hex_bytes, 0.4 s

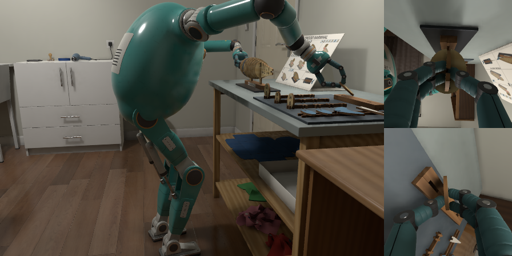R 561 141 1256, 69 65 -32, 59 -76 -28, 2, tips 0 -12 144, 12 7 146, -12 7 146. L 298 112 1896, 14 46 -88, 99 -1 15, 0, tips 0 8 145, 12 -9 146, -12 -9 146. Base. Camera 1017, 0 24 97, 100 1 0

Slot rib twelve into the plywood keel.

8B888760A86D8C760EFFF8008008008007FB7EF8007EA7FC800800800800800800FFF800800800800800800800800800800800800
